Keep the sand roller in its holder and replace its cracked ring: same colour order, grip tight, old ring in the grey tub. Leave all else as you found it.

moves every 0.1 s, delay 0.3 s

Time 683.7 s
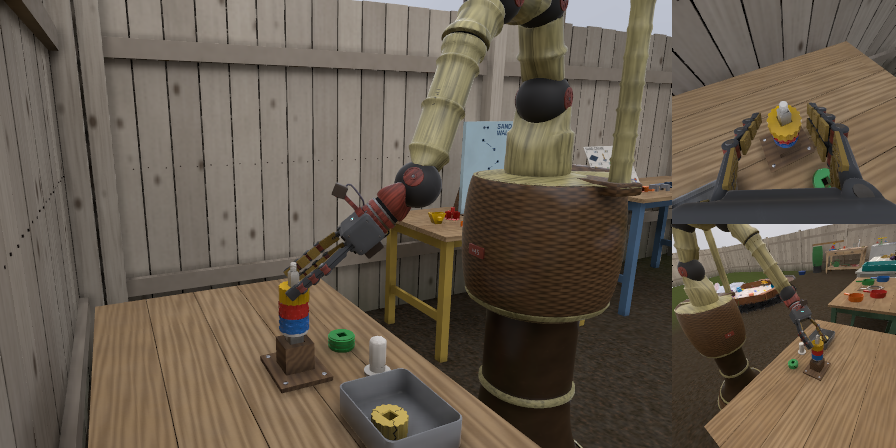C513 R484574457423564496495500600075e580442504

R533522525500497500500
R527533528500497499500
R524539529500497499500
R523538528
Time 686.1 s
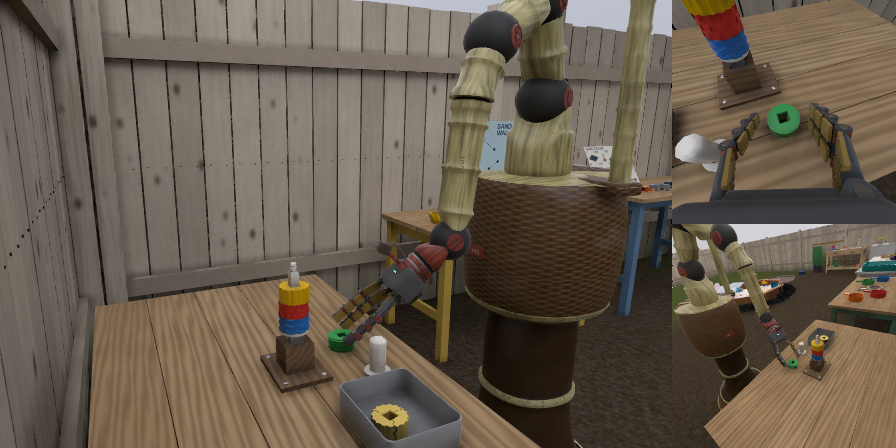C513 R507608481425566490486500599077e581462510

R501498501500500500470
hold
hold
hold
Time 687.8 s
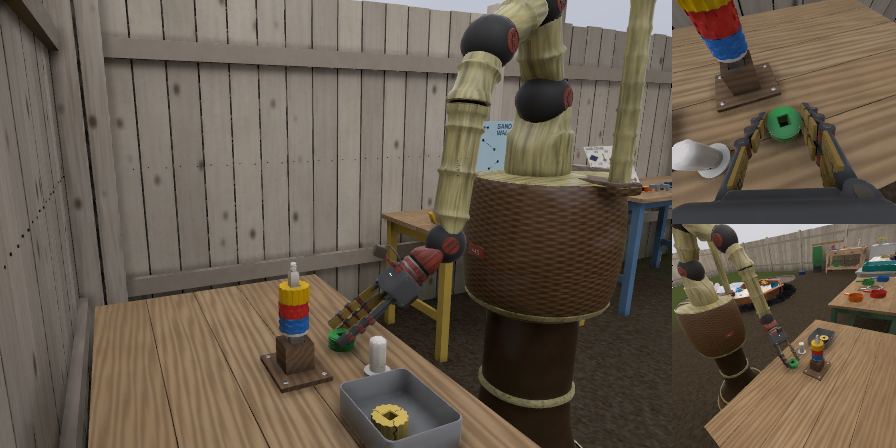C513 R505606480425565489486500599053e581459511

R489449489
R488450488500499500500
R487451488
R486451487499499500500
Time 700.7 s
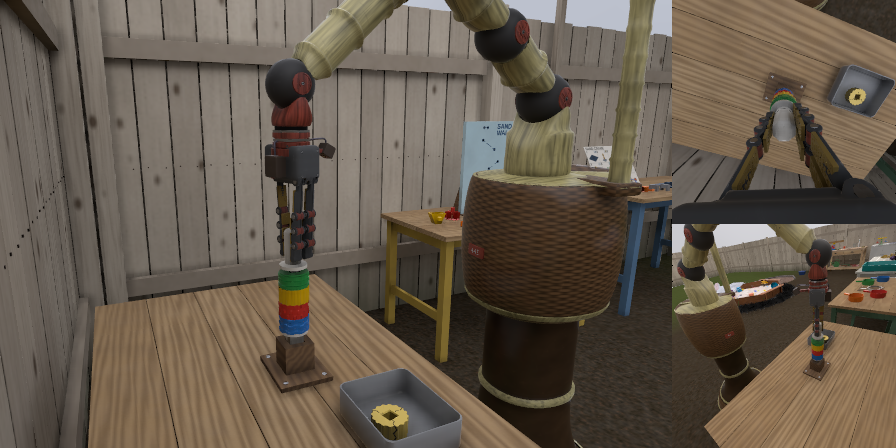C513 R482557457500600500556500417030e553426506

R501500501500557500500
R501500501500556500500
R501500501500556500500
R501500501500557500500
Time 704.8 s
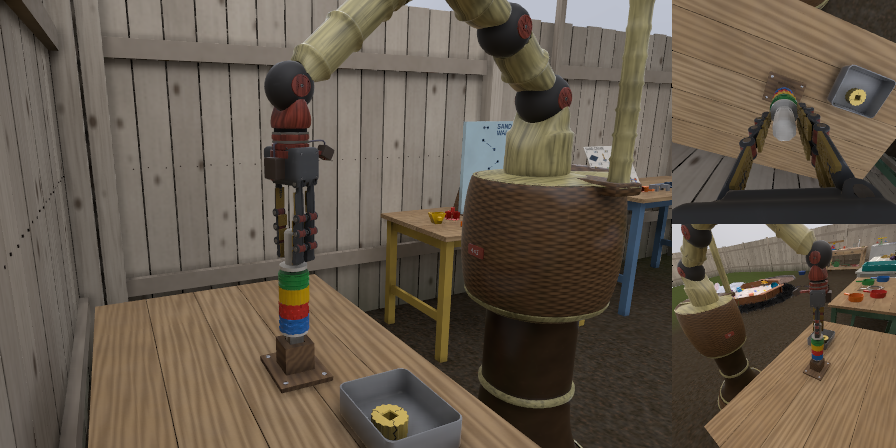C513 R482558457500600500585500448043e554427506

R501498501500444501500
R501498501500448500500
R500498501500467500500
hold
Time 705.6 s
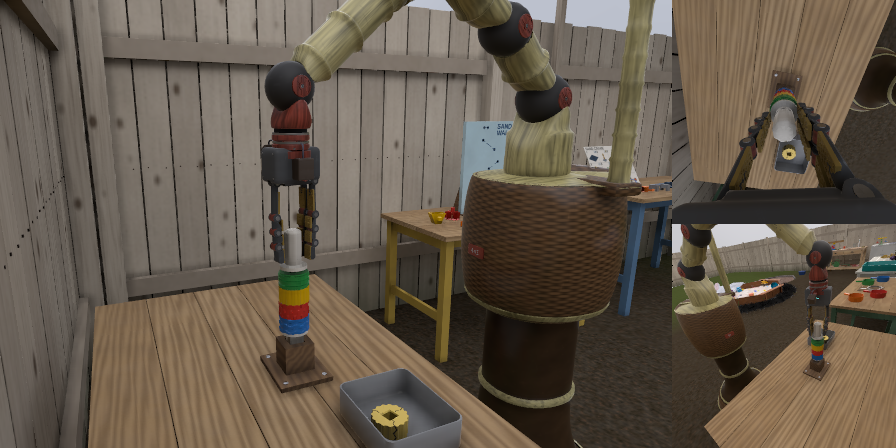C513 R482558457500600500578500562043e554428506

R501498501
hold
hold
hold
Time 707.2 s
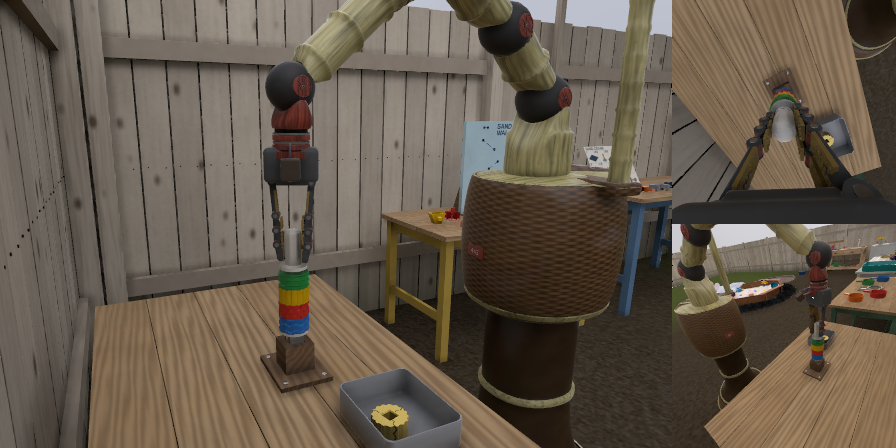C513 R482558457500600500600500493030e554428506

R500498501499555499500
R501498501499556500500
R501498501499556500500
R501498501499556500500
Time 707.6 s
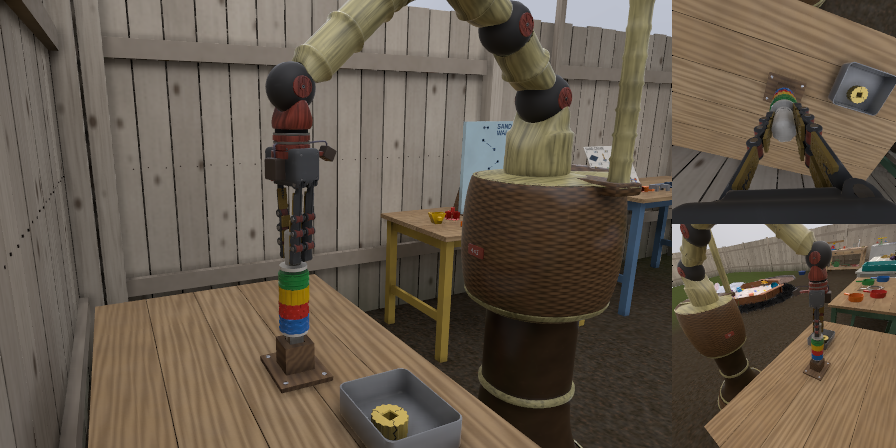C513 R482558457500600500554500416030e554428506

R501498501499556500500
R501498501499556500500
R501498501499556500500
R501498501499556500500
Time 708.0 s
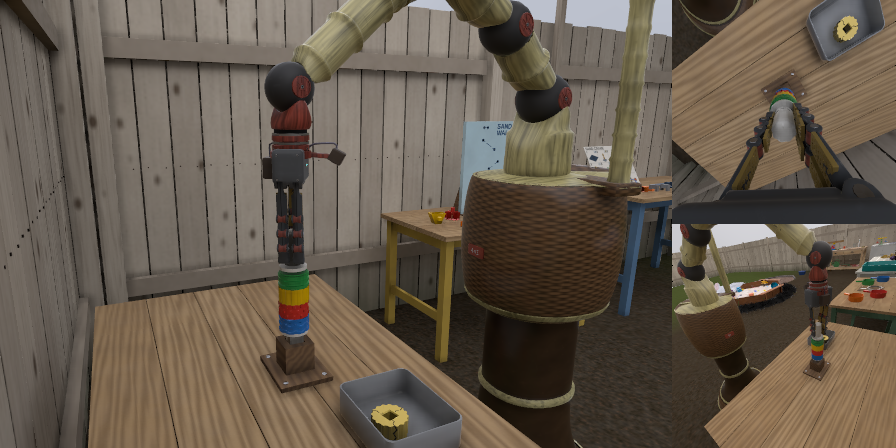C513 R482558457500600500474501403030e554428506

R500498501499556500500
R500498501500556501500
R501498501500556501500
R501498502500555501500
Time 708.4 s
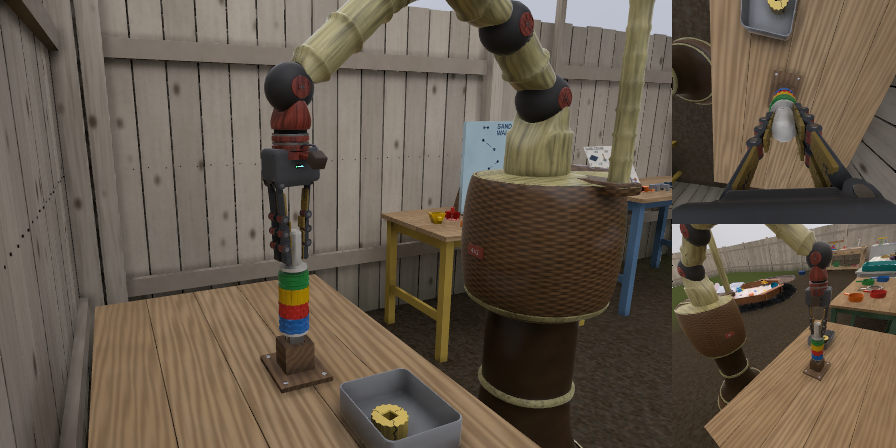C513 R482558457501600500416501445030e554428506

R501498502499555501500
R500498502500552500514
R500498501500533500500
R501498501500512501500
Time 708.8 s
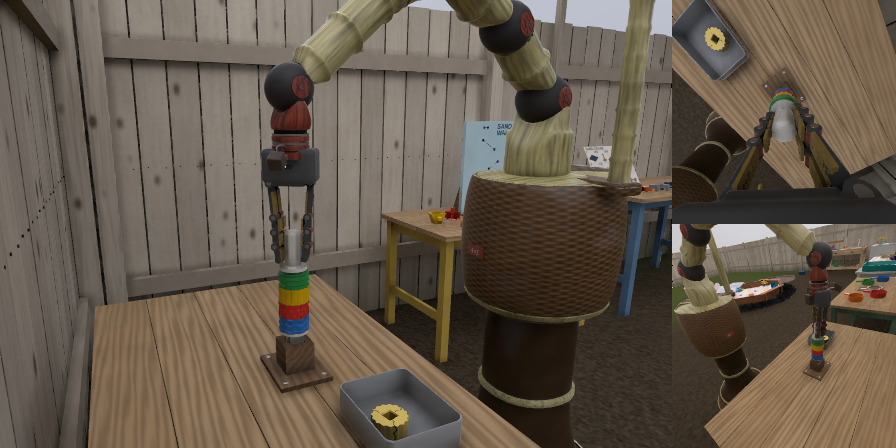C513 R482558457500600500403500524030e554428506

R501498501500502501500
hold
hold
R501498502
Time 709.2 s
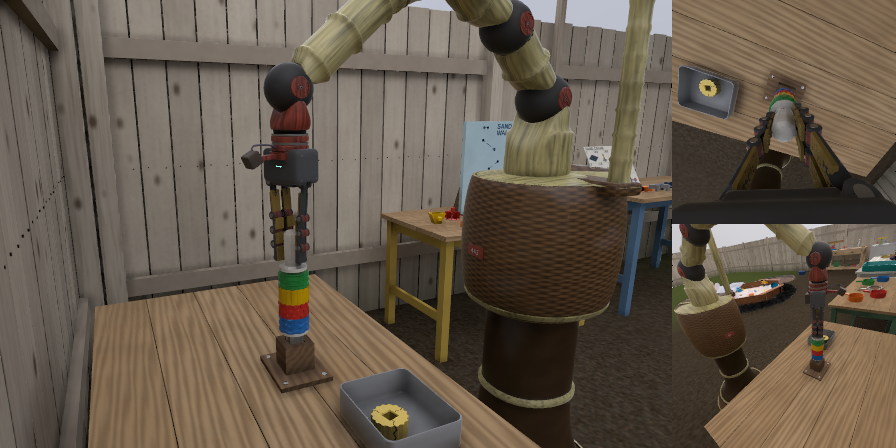C513 R482558457500600500427500568031e554428506

Re493503495
R501498502500496500500
R501498501500477500500
R501498501500456500500
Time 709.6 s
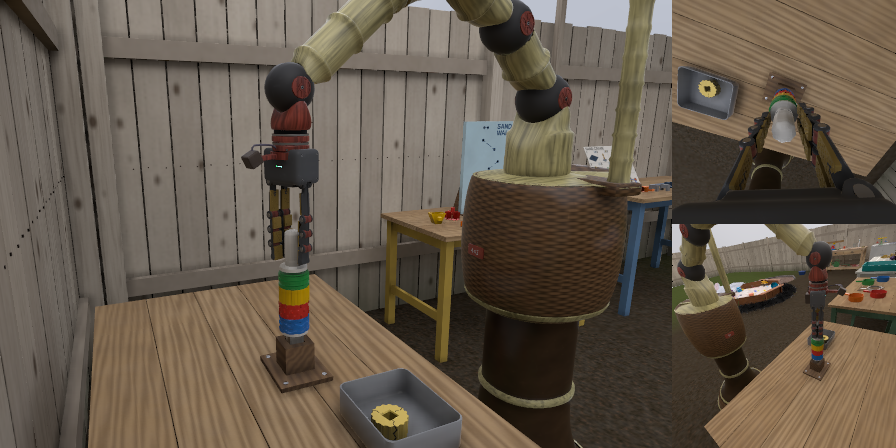C513 R482558457500600500427500568044e554428506

R501498501500446500500
R501498502500445500500
R501498502500444500500
R501498502500444500500
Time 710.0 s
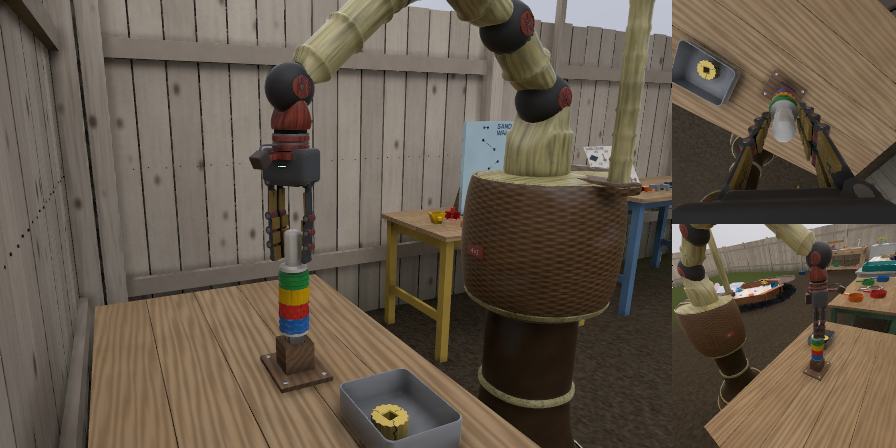C513 R482558457500600500405500531044e554428506

R501498501500444500500
R501498501500445500500
R500498501500445500500
R500498501500444500500
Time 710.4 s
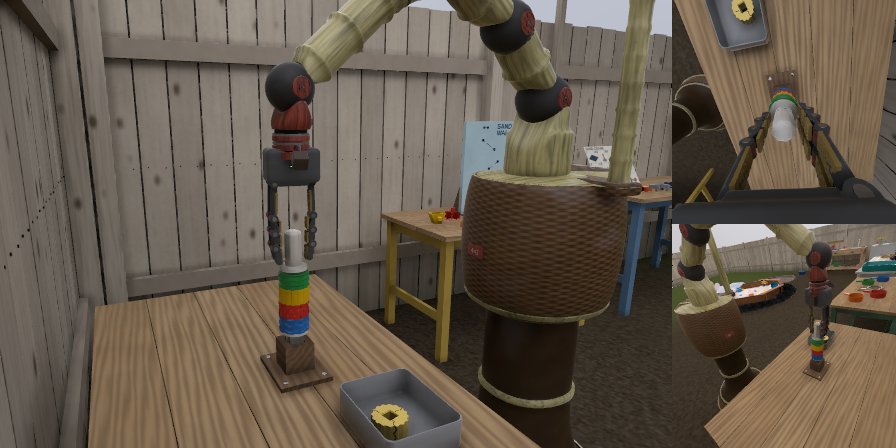C513 R482558457500600500413500451044e554428506

R501498502500444500500
R501498502500444500500
R501498502500444500500
R501499501500445500500
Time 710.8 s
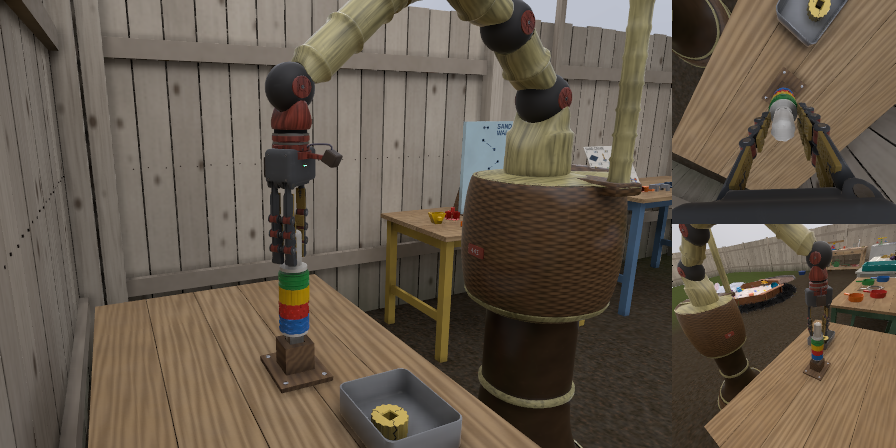C513 R482558457500600500478500403044e554428506

R501499501500445500500
R500498501500444500500
R500498501500444500500
R501498502500444500500
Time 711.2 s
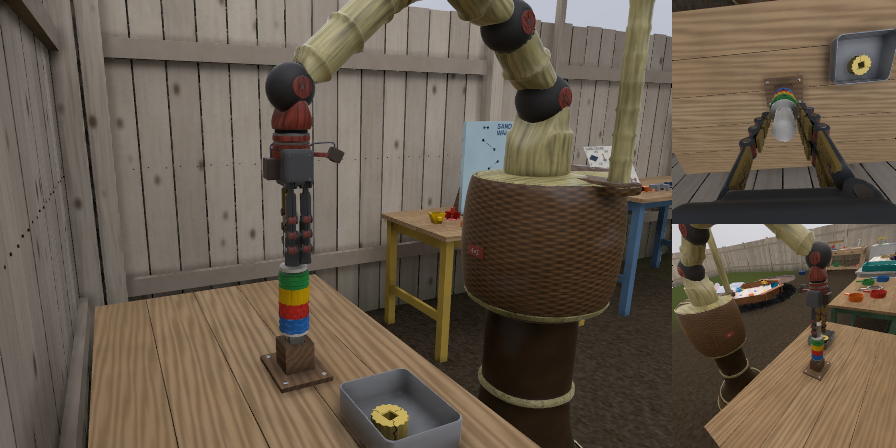C513 R482558457500600500556500417044e554429506

R502498502500444500500
R501498501500445500500
R501498501500445500500
R501498501500448500500
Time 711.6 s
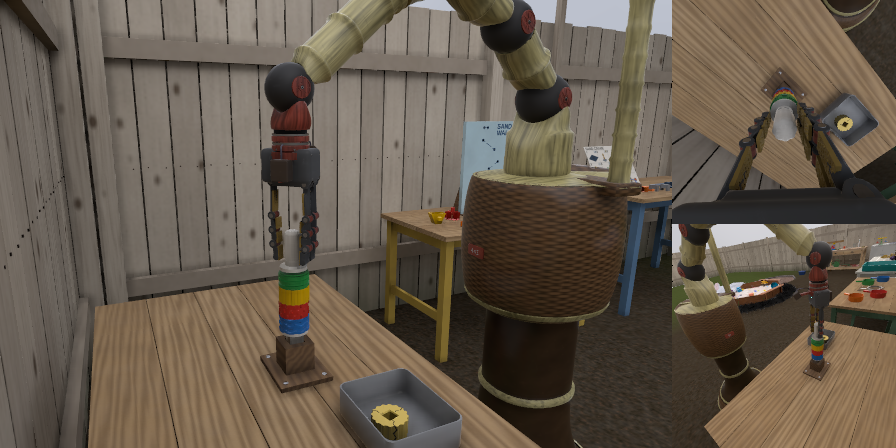C513 R482558457500600500599500487044e554429506

R501498501499467500500
R500498502499488500500
hold
R501498501500500500476
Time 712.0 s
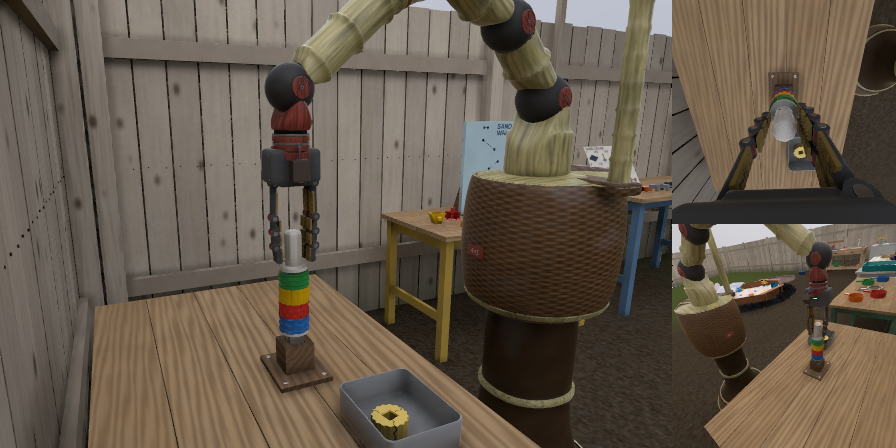C513 R482558457500600500581500559044e554429506

Re494500495
R501498501
hold
hold
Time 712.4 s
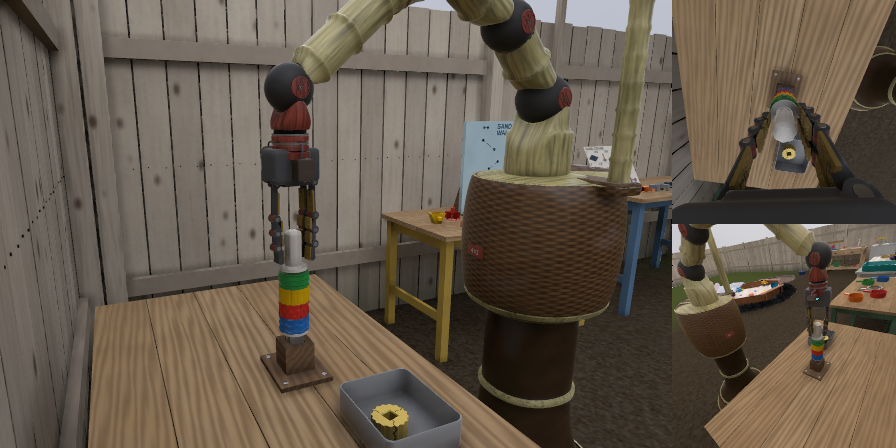C513 R482558457500600500578500563044e554429507

hold
hold
hold
hold
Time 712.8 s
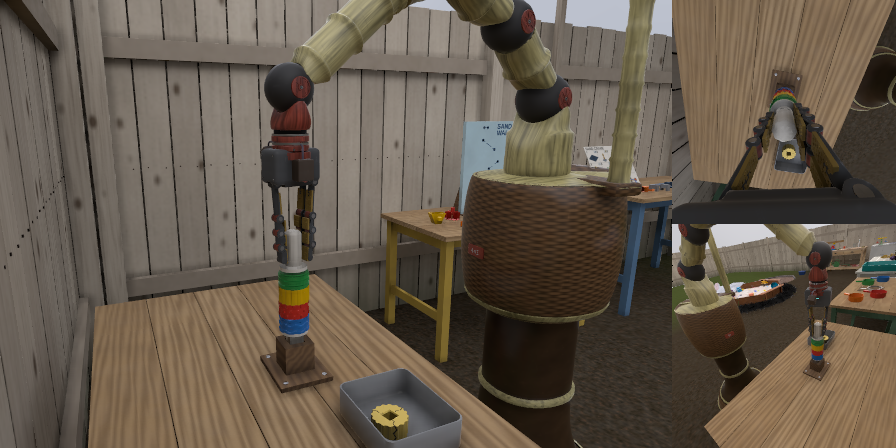C513 R482558457500600500578500563031e554429507

hold
R501498501500523500500
R501498501500546500500
R501498502500555500500
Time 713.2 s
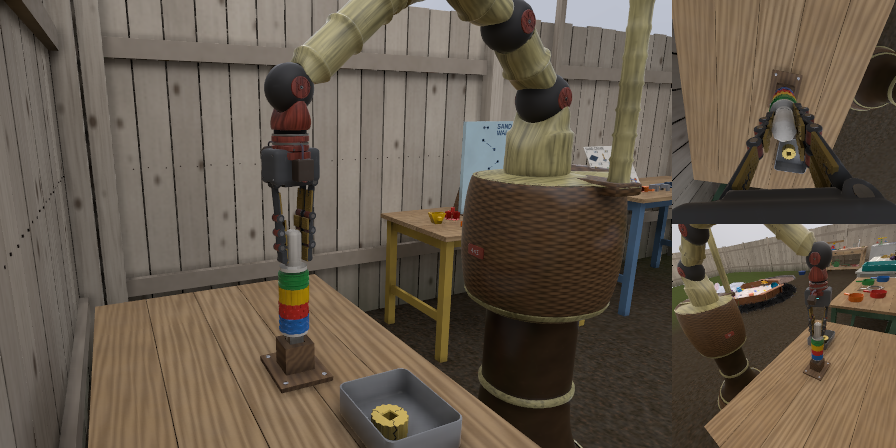C513 R482558457500600500578500562030e554429507

R501498502500556500500
R501498502500556500500
R501498501500556500500
R501498501500556500500
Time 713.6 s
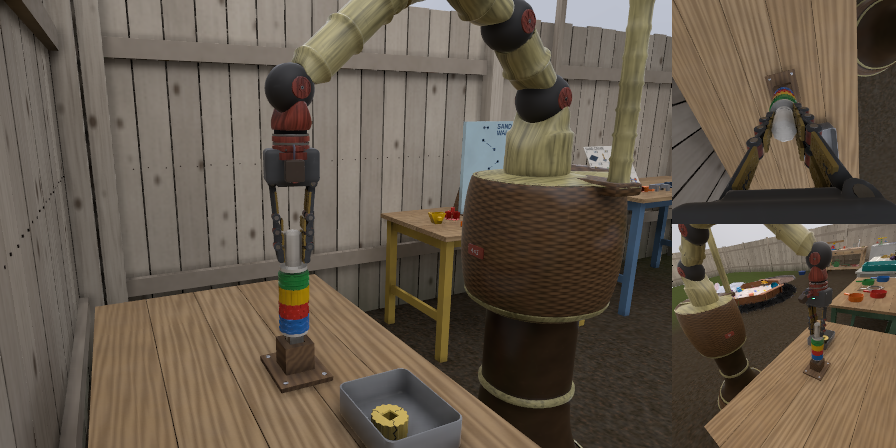C513 R482558457500600500600500503030e554429507

R501498501500556500500
R501498501500556499500
R501498501499555499500
R501498502499555500500
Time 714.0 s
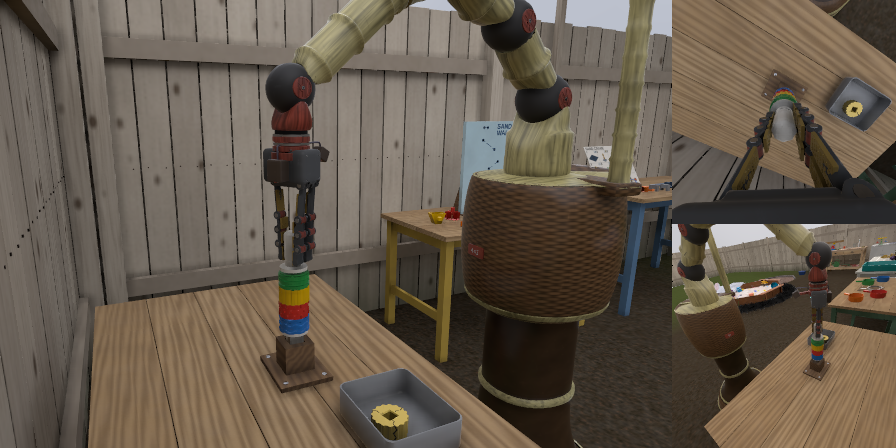C513 R482559457500600500577500436030e554429506

R501498501499556500500
R501498501499556500500
R500498501499556500500
R500498501499556500500
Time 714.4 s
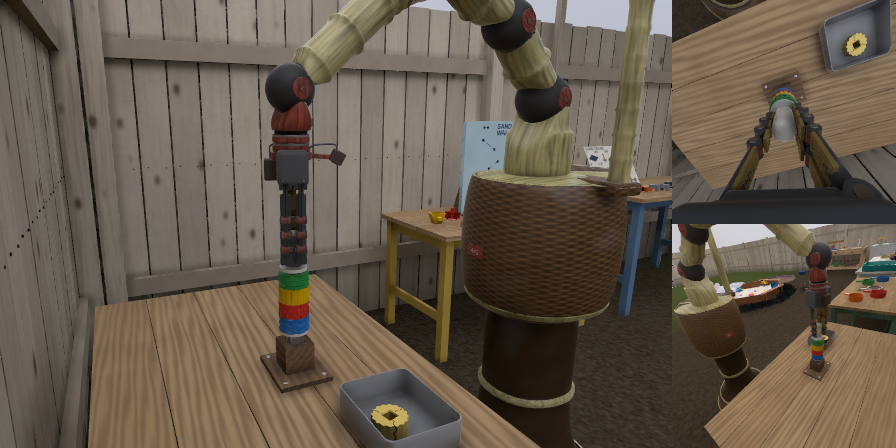C513 R482559457500600500495500400030e554429506

R500498501499556500500
R501498501499556500500
R501498501499556500500
R501498501499556501500
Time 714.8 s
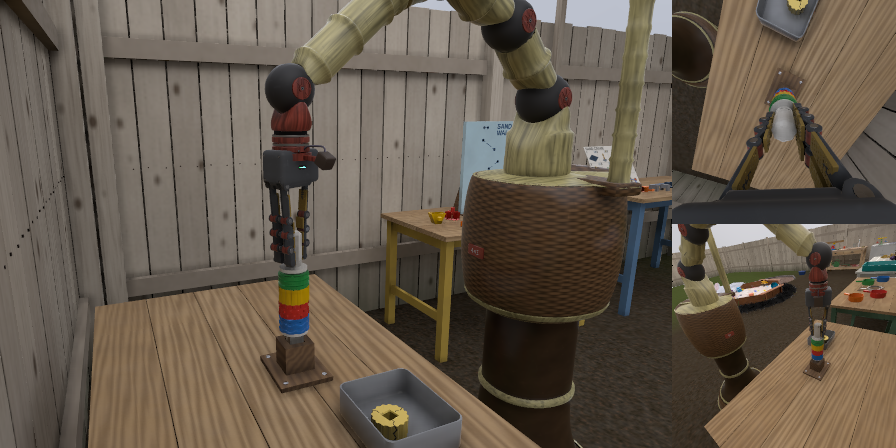C513 R482559457500600500423501436030e554430506

R501498501499556501500
R500498501500556500500
R500498501500552500514
R501498501499532501500
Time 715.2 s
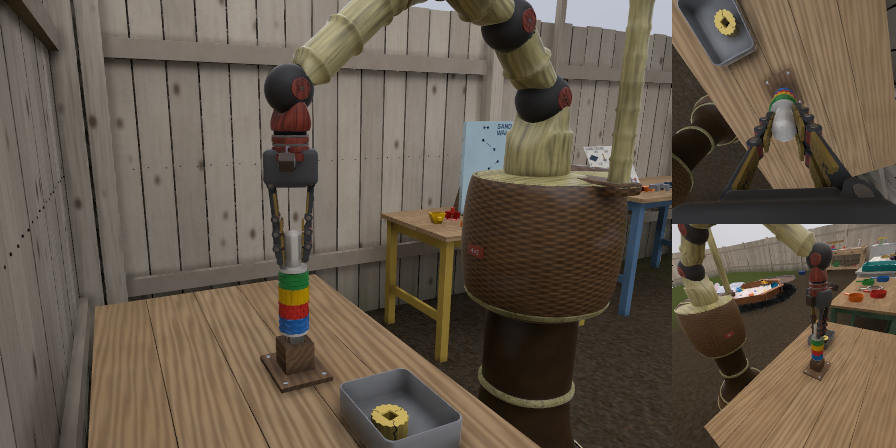C513 R482559457500600500401500514030e554430506

R501498502499512501500
hold
hold
hold
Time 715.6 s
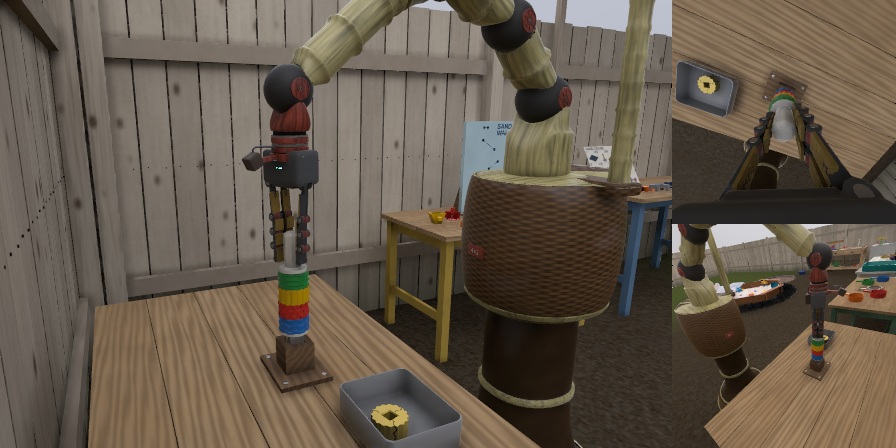C513 R482559457500600500426500568030e554430507

R501498501500496500500
R501498501500477500500
R501498501500456500500
R501499502500446500500
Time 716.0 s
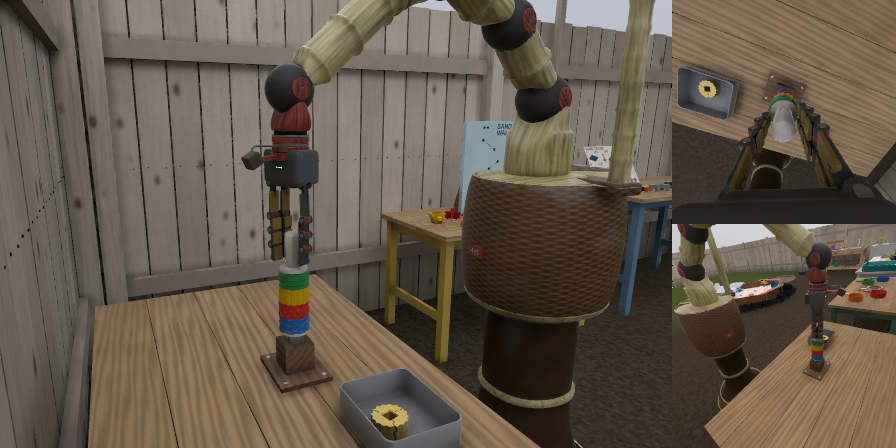C513 R482559457500600500427500568044e554429507

R501498502500444500500
R501498502500444500500
R501498501500444500500
R501498501500444500500
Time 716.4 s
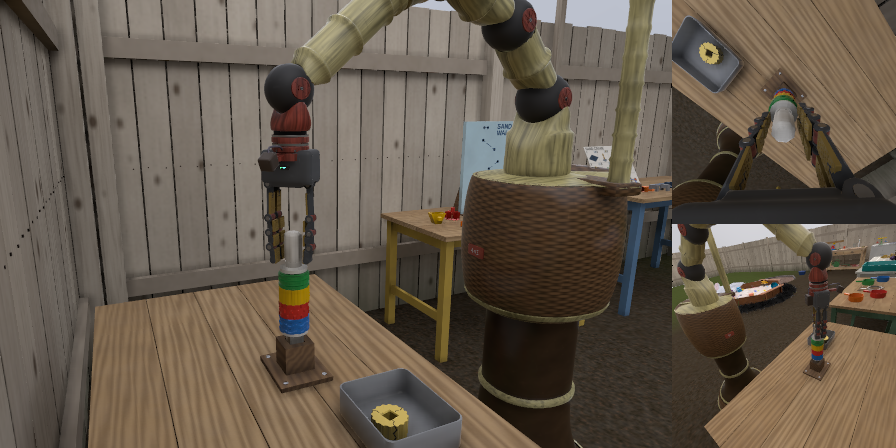C513 R482559457500600500401500511044e554430507

R501498501500445500500
R501498501499445500500
R501498502499444500500
R500497502500444500500
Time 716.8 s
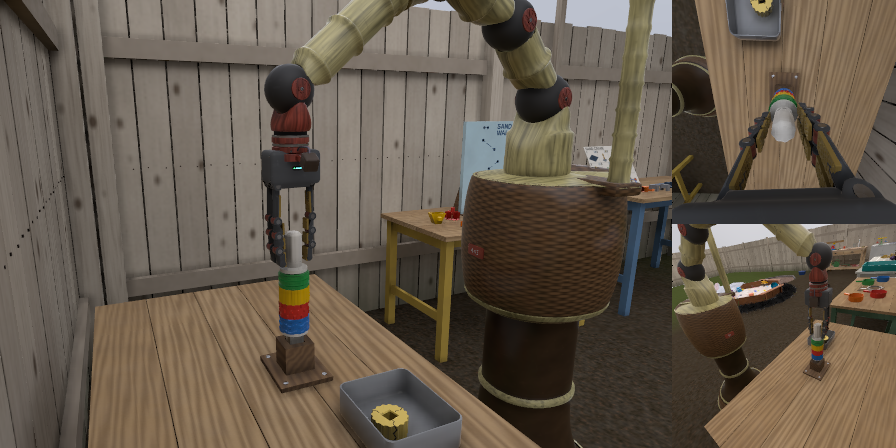C513 R482559457500600500425500434044e554430506

R500498501500444501500
R501498501500444500500
R501498502500445500500
R500498501500445500500
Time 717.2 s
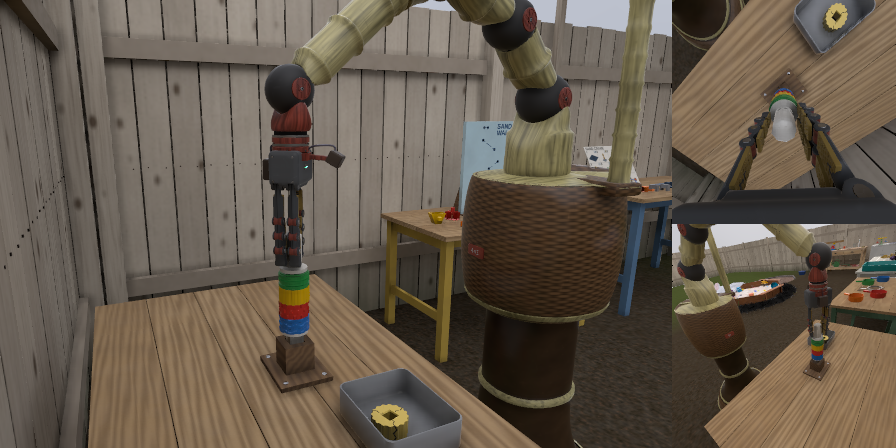C513 R482559457500600500498500400044e554430507

R501498501500444500500
R501498501500444500500
R501498502499444500500
R501498502499444500500
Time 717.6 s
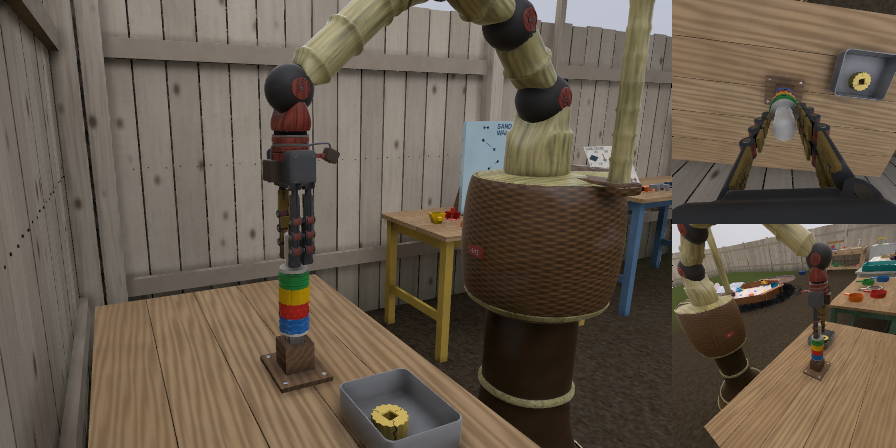C513 R482559457500600500572500431044e554430507

R501498502500445501500
R501498501500445501500
R501498501500448500500
R500498501500467500500
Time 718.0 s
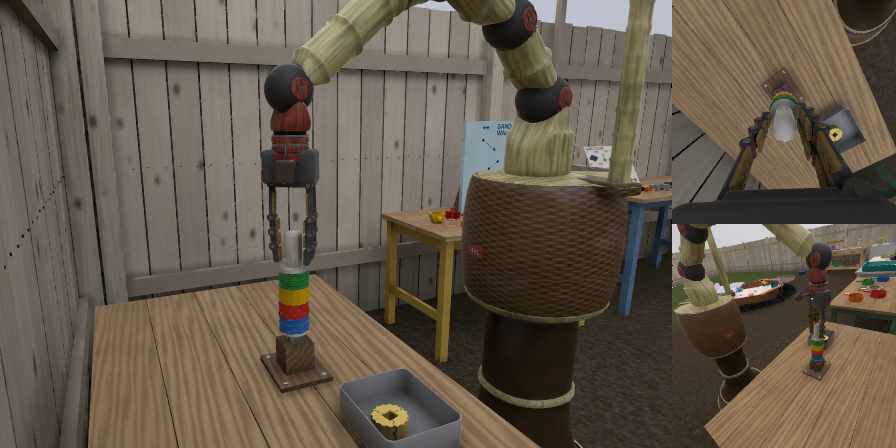C513 R482559457500600500600500507044e554430507

R501498501500488500500
hold
R501498502500500500476
hold
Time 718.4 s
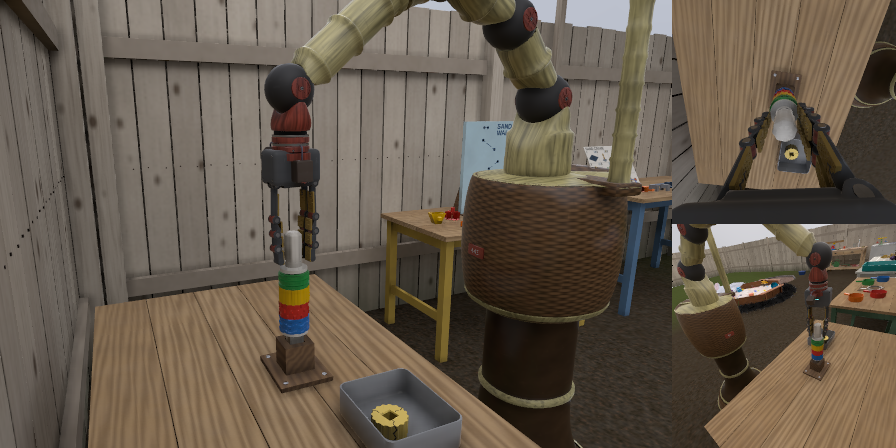C513 R482559457500600500579500561044e554430507

Re495502497
hold
hold
hold
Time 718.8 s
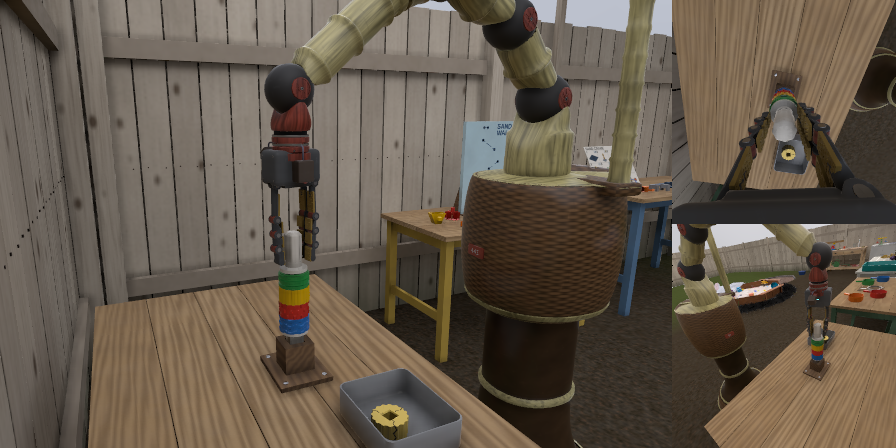C513 R482559457500600500578500563044e554430507

hold
hold
R501498501500504500490
R501498501500523500500
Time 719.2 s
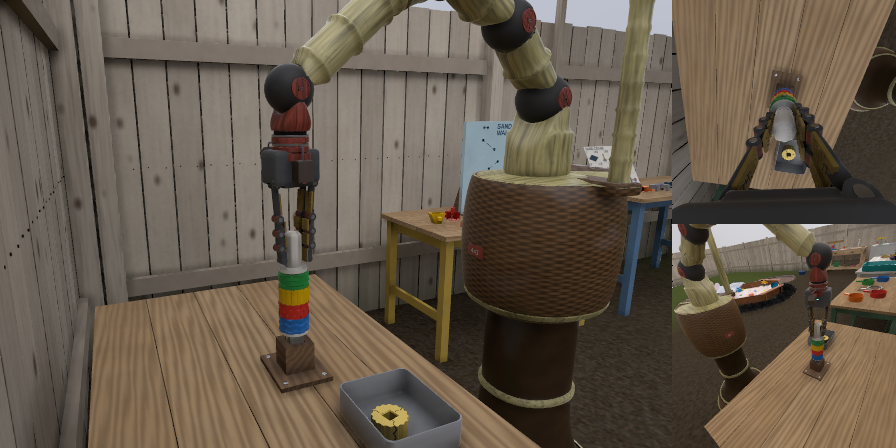C513 R482559457500600500578500563030e554430506

R501498501500544500500
R501498501499554500500
R501498501499555500500
R501498501499556500500
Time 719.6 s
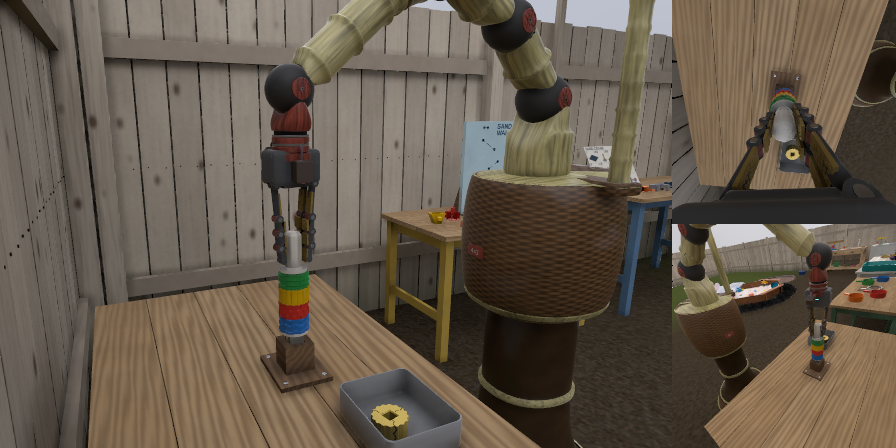C513 R482559457500600500590500543030e554430506

R501498501500556500500
R501498501499556500500
R501498502499556500500
R500498502499556500500
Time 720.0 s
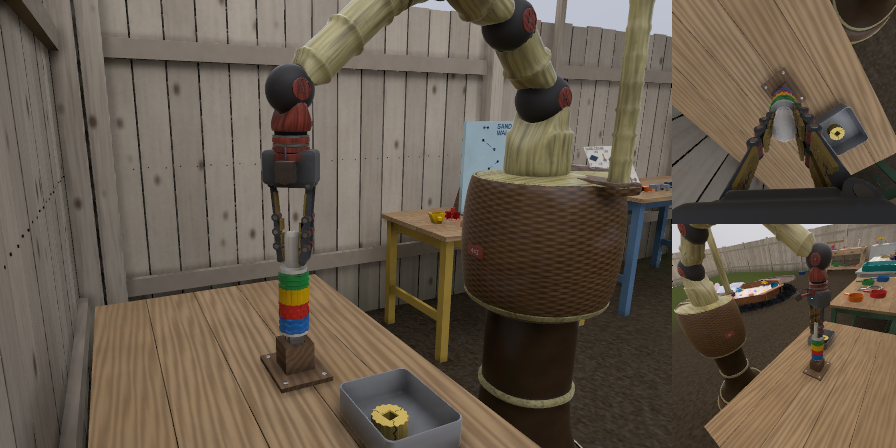C513 R482559457500600500593500463030e554430506

R500498501499555500500
R500498501500555500500
R501498501500556500500
R501498501499556500500
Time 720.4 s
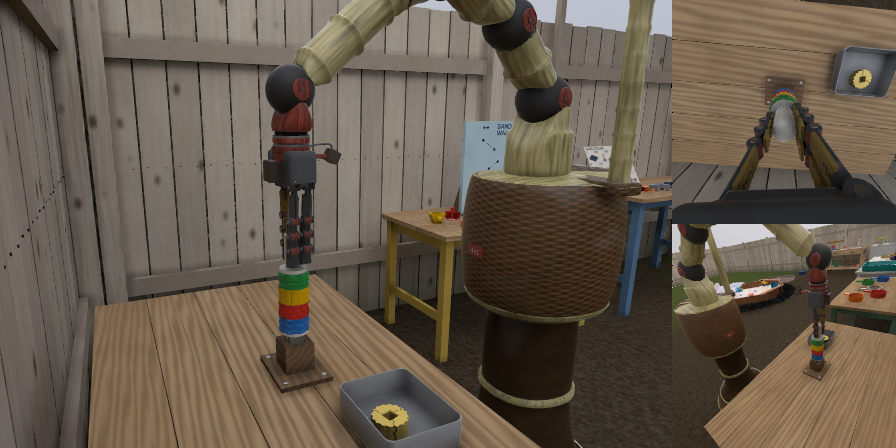C513 R482559457500600500535500406030e554430506

R501498501499556500500
R501498501499556500500
R501498501500556500500
R501498501500556500500
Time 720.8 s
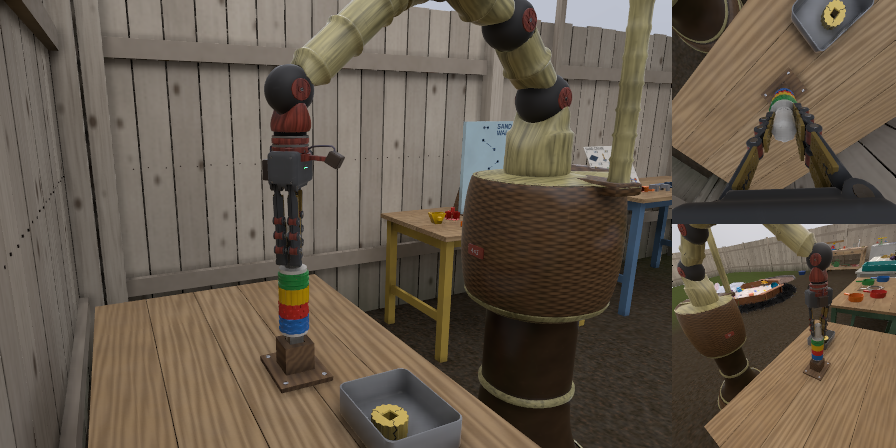C513 R482559457500600500455500411030e554430506

R501498501499555500500
R501498502499555500500
R500498502500554500500
R500498501500545500500
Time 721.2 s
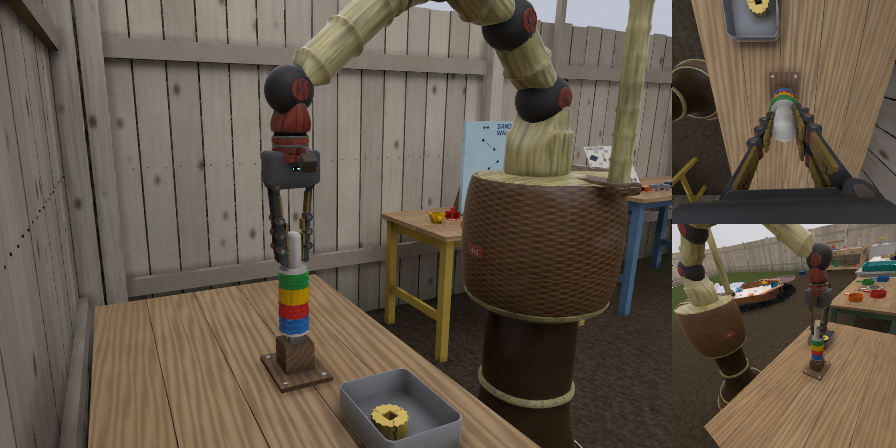C513 R482559457500600500407501463030e554430506

R501498501500534500500
R501498501500530500500
R501498502500528500500
R501498501500518500500
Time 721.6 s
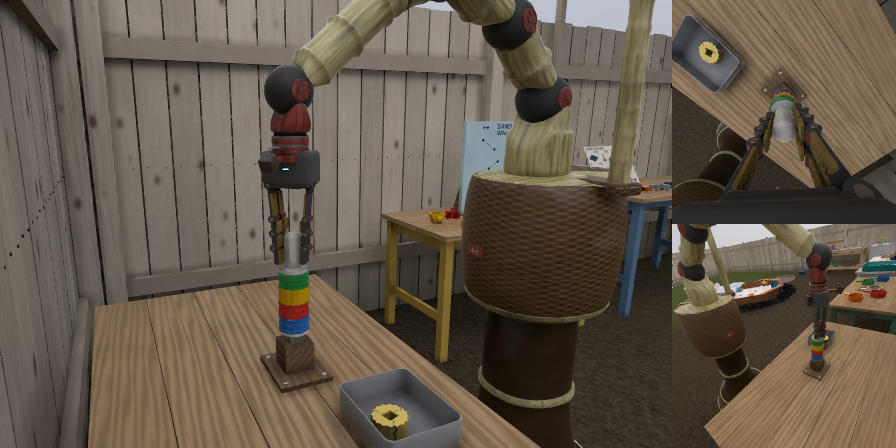C513 R482559457500600500409500541030e554430507

R501498501500508500500
hold
hold
hold
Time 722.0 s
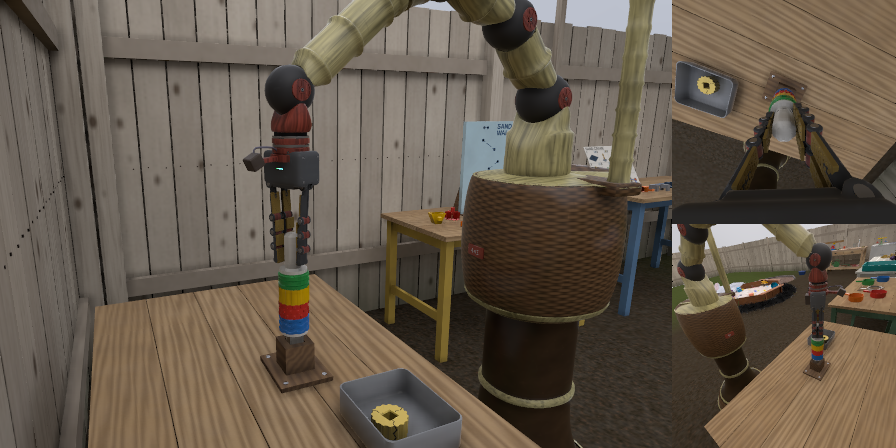C513 R482559457500600500425500567030e554430506

hold
R501498502
hold
hold
R501498502500501500531
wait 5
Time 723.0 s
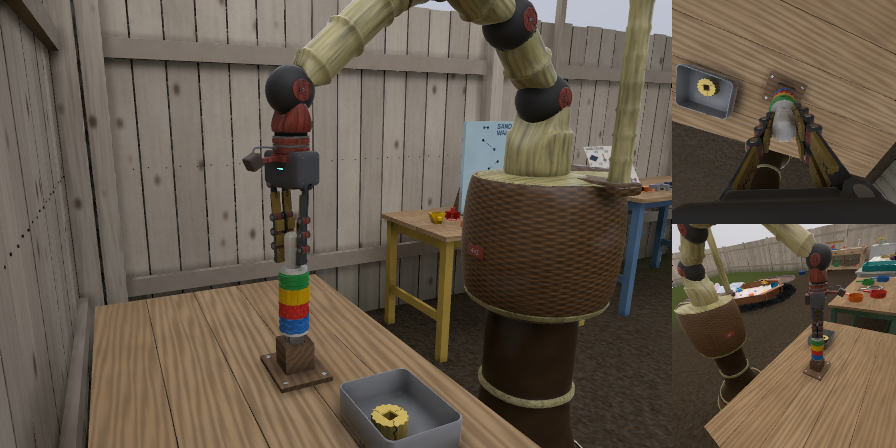C513 R482559457500600500426500567030e554430507

hold
hold
hold
hold
